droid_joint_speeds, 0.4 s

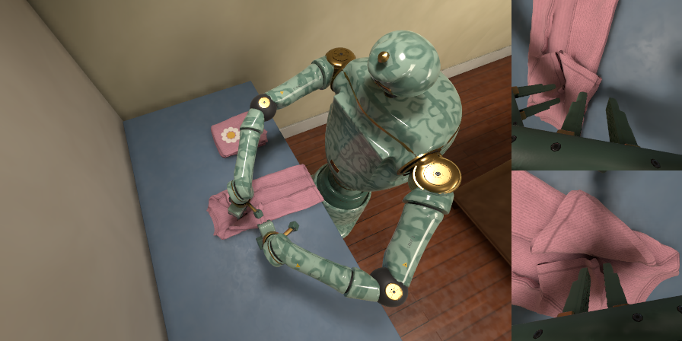R joints 96 -2 -109 55 118 -83 134, 580 16 46, 6 0 -100, 79 61 5, 19. L joints 76 42 -75 91 116 -81 66, 532 133 79, -1 -49 -87, -1 87 -49, 28. Torso joints 272. Base. Camera 625 317 971, -16 -43 -89, -92 39 -2

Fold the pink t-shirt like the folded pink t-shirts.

[0.13, 0.15, 0.04, 0.29, -0.01, -0.08, -0.09, 0.82, 0.06, -0.05, -0.08, 0.02, -0.09, -0.06, 0.15, 0.79, 0.000, 0.000, 0.000, 0.000]
